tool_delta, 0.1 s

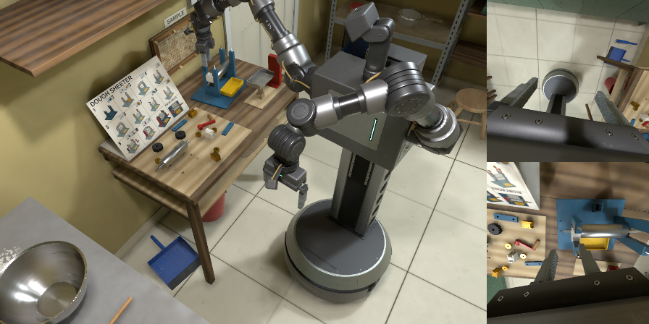R -221 982 1569, 0 100 1, 24 -1 97, 41. L 75 885 691, 0 100 0, -75 0 66, 110. Base. Camera 1213, -4 73 68, 100 5 0

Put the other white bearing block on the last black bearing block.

R483447522500500508500 L500500500500500500500 B500500500
